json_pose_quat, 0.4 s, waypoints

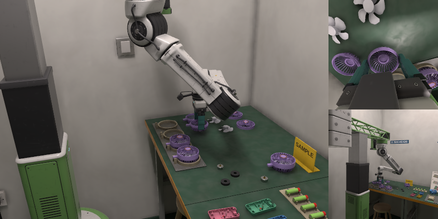R 583 174 51, 0 0 -100, -16 -99 0, 87. Base. Camera 129 -1095 672, 20 90 -38, 97 -24 -4
{"arm": {"position": [0.583, 0.174, 0.051], "rotation": [0.001, -0.997, 0.080, 0.000], "gripper": 0.087}, "base": [0.000, 0.000, 0.000]}

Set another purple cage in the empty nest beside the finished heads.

{"arm": {"position": [0.506, 0.169, 0.071], "rotation": [-0.002, -0.999, 0.037, 0.000], "gripper": 0.083}}
